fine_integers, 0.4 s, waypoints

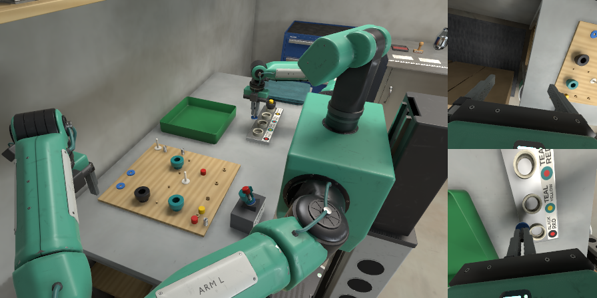R 381 -536 109, -1 1 -100, -100 6 1, 7. L 570 339 278, 1 0 -100, 0 -100 0, 110. Camera 118 619 767, 27 -75 -60, -94 -35 2
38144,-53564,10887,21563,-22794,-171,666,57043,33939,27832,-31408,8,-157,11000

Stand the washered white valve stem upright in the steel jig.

34509,-65946,10840,21533,-22787,-149,0,57045,33910,27842,-31401,8,-157,11000
